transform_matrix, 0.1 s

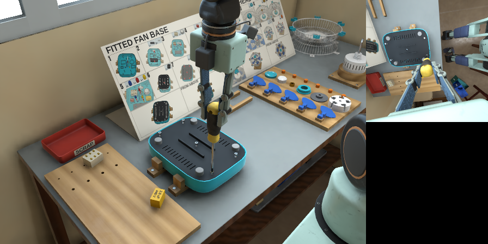R 376 -35 1027, 0 0 -100, -100 -8 0, 31. Base. Camera -25 461 1469, 57 -57 -59, -71 -70 -1
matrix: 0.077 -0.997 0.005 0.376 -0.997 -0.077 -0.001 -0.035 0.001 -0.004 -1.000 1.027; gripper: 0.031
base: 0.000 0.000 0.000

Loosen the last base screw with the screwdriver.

matrix: 0.550 -0.835 0.000 0.375 -0.835 -0.550 -0.007 -0.035 0.006 0.004 -1.000 1.025; gripper: 0.022
